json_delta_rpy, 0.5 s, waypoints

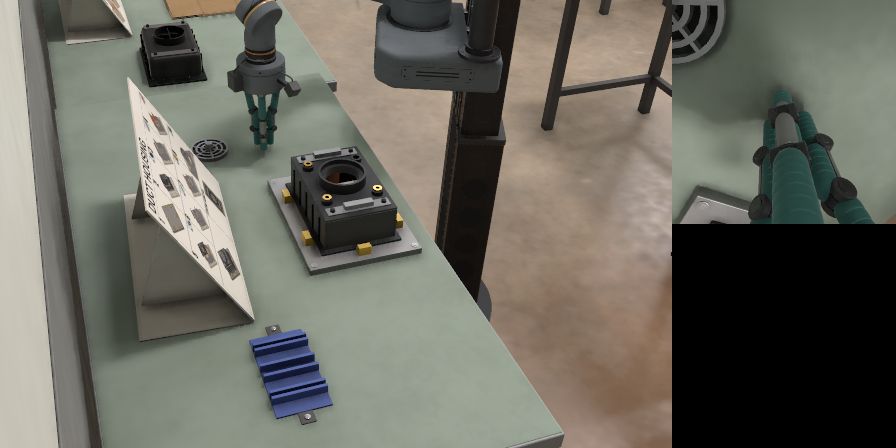R 390 242 26, 0 0 -100, 12 -99 0, 15. Base. Camera 160 1778 998, 3 -79 -61, -100 -6 2

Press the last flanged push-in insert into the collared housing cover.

{"arm": {"position": {"x": -37.9, "y": 28.2, "z": 66.6}, "grip": 0.06}, "base": {"forward": 0.0, "left": 0.1, "turn_left": 0.0}}
